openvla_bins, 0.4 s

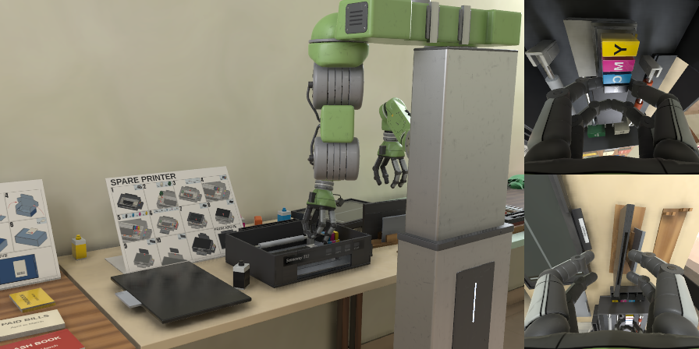R 452 28 1994, 0 98 18, 56 15 -82, 47, tips 19 -32 146, 18 31 147, -18 31 146, -18 -31 146. L 167 195 1751, -17 98 -9, 56 2 -83, 24, tips 17 23 146, 18 -17 141, -18 -5 140, -18 5 140. Base. Camera 567, 0 -99 -17

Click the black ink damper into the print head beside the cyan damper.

128 128 129 128 128 128 95 128 128 128 128 128 128 128 128 128 128 128 128 128 115 129 128 128 128 19 128 128 128 128 127 129 128 128 128 128 128 128 128 128 128
